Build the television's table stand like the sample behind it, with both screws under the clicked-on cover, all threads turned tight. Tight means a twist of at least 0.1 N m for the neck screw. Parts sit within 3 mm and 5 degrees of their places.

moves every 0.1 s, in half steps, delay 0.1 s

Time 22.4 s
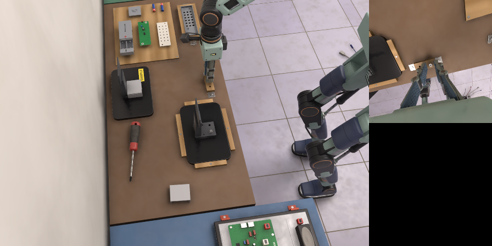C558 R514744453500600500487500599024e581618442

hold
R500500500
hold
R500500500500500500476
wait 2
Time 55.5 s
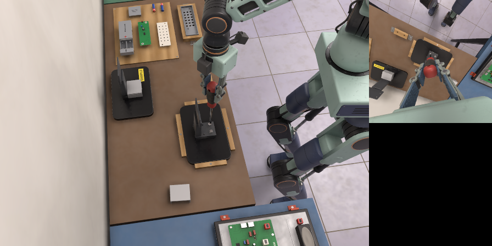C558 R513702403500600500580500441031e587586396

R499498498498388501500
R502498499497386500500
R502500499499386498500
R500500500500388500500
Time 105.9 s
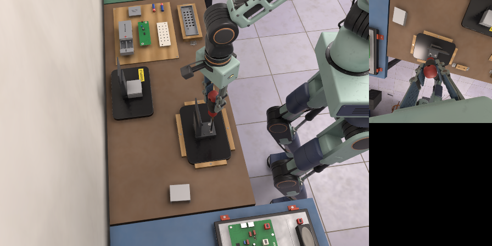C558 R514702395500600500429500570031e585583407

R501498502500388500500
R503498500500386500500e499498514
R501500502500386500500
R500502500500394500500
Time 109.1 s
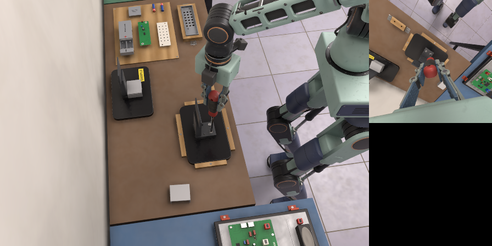C558 R514704396499600498570499428031e591595379

R502496499503566497500
R502490499503518497500
R501490502502458499500
R498496501500410500500
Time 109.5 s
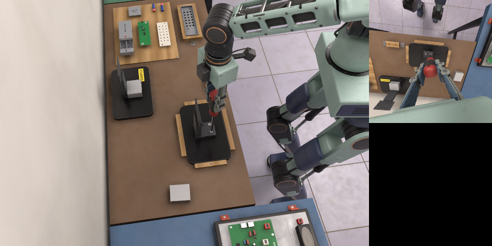C558 R514703396500600500559500419031e591597377

R498498501499390498500
R499498498499388498500
R499500498497388500500e493474542
R499500498497388500500
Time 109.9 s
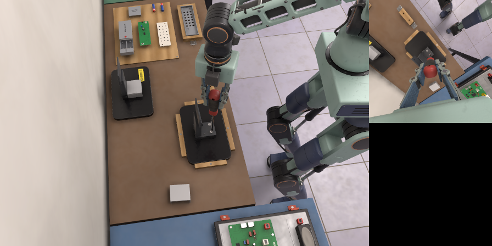C558 R514703396500600500598500480031e590591385

R500500500500388500500
R498498501500386500500
R499498498499388498500
R499498498499388498500
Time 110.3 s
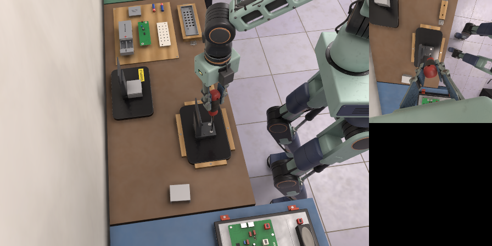C558 R514703396500600500580500560031e588587394

R500500500500386500500e494490528
R502500499498388501500
R502500499499388498500
R500498500499388498500
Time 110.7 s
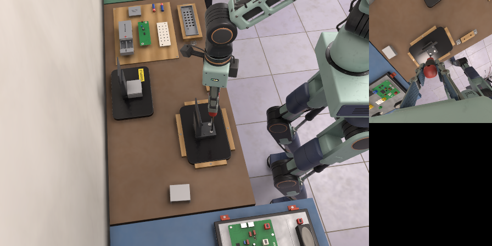C558 R514703396500600500506500600031e587584401

R500500500500388500500
R500500500500388500500e497496518
R502500499500388500500
R502498499500388500500
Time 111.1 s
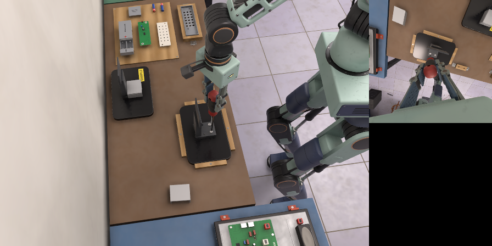C558 R514703396500600500422500563031e585583408

R501498502500386500500
R500500500500386500500
R500500500502386499500
R500500500502396499500
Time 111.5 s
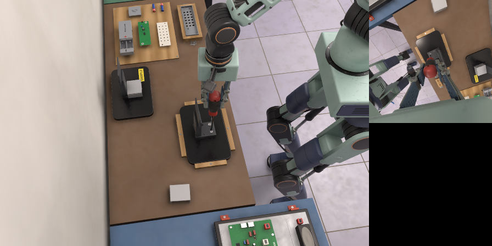C558 R514703396500600500400500493031e584582412

R500506500499434498500
R500512500
R500510500500496500500
R501504502
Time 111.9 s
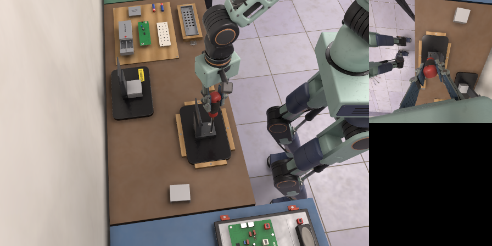C558 R514704396500600500411500454031e582582414

hold
hold
R500502500500548500500e503502482
R500504500500596500500
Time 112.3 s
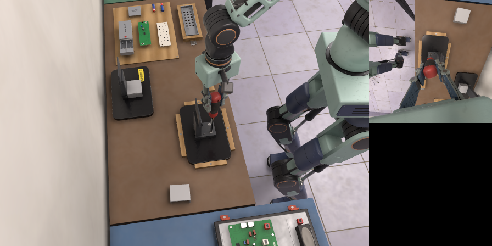C558 R514704396500600499409500458031e582582414

R500504497503614500500
R499504498503616500500
R500504500500614500500
R501504502500614500500
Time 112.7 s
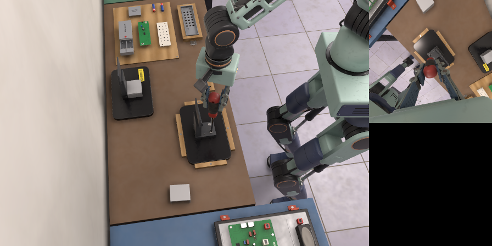C558 R514704395500600500408500539031e584582409

R500504500500616500500e506508469
R500504500502614499500
R502504499502614499500
R503504500500614500500
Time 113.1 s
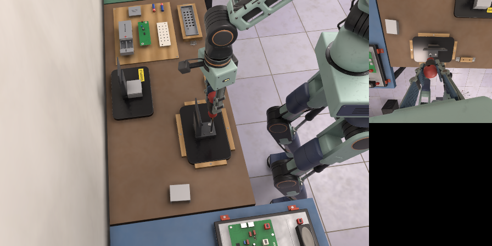C558 R513704396500600500479500598031e585584403

R503504500500616500500
R502504499499616498500e505514462
R502504499500616497500
R502504499502614499500
